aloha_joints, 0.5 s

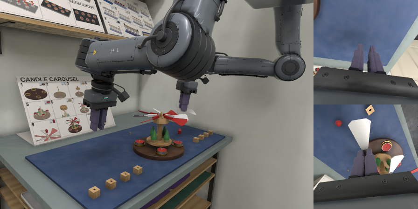R joints -16 5 -19 112 1 -92 -48, 331 -138 1023, 6 4 -100, -91 41 -4, 7. L joints -1 15 -3 94 -60 -73 66, 419 254 990, 17 0 -98, 0 100 0, 15. Torso joints 718. Base. Camera -136 644 1203, 61 -77 -19, -77 -63 7
[-0.019, 0.269, -0.057, 1.640, -1.055, -1.280, 1.147, 0.16, -0.279, 0.081, -0.326, 1.960, 0.019, -1.600, -0.832, 0.07, 0.718, 0.000, 0.000, 0.000]

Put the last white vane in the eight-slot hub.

[-0.019, 0.270, -0.057, 1.641, -1.055, -1.281, 1.147, 0.16, 0.013, 0.376, -0.992, 2.067, 0.418, -1.619, 0.112, 0.00, 0.718, 0.000, 0.000, 0.000]
